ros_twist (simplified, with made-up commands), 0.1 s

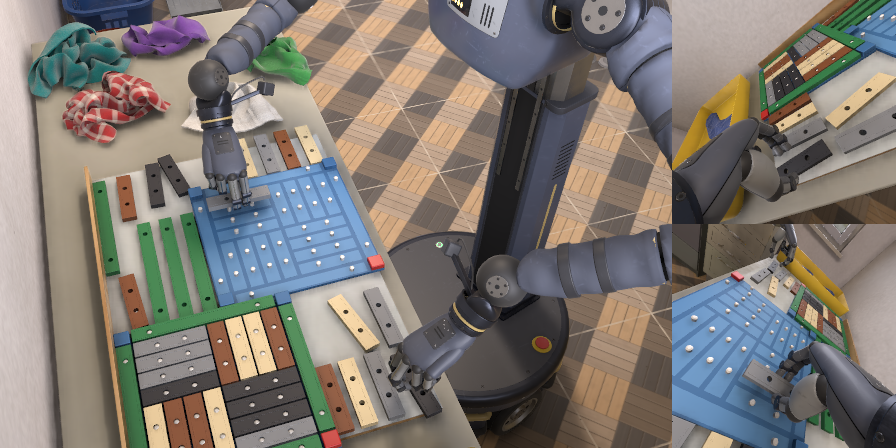R 494 -181 793, 1 2 -100, 32 95 2, 22, tips 14 28 124, 24 66 125, 6 66 125, -10 43 56, -22 42 51. L 453 317 788, 2 -1 -100, -99 16 -2, 34, tips 15 -23 124, 24 -71 125, 6 -71 125, -10 -40 66, -22 -39 60. Base. Camera 909 758 1810, -38 -56 -74, -83 56 0

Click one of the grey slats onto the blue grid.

right_twist: {linear: {x: 0.003, y: 0.005, z: -0.002}, angular: {x: 0.02, y: -0.01, z: 0.04}}
right_gripper: {position: 0.008}
right_thumb: {thumb_x: 0.000, thumb_y: 0.000, thumb_z: 0.000}
right_index: {index_x: 0.000, index_y: 0.000, index_z: 0.000}
right_middle: {middle_x: 0.000, middle_y: 0.000, middle_z: 0.000}
right_ring: {ring_x: 0.000, ring_y: 0.000, ring_z: 0.000}
right_little: {little_x: 0.000, little_y: 0.000, little_z: 0.000}
left_twist: {linear: {x: 0.000, y: 0.000, z: 0.000}, angular: {x: 0.00, y: 0.00, z: 0.00}}
left_gripper: {position: 0.034}
left_thumb: {thumb_x: 0.000, thumb_y: 0.000, thumb_z: 0.000}
left_index: {index_x: 0.000, index_y: 0.000, index_z: 0.000}
left_middle: {middle_x: 0.000, middle_y: 0.000, middle_z: 0.000}
left_ring: {ring_x: 0.000, ring_y: 0.000, ring_z: 0.000}
left_little: {little_x: 0.000, little_y: 0.000, little_z: 0.000}
cmd_vel: {linear: {x: 0.000, y: 0.000}, angular: {z: 0.00}}
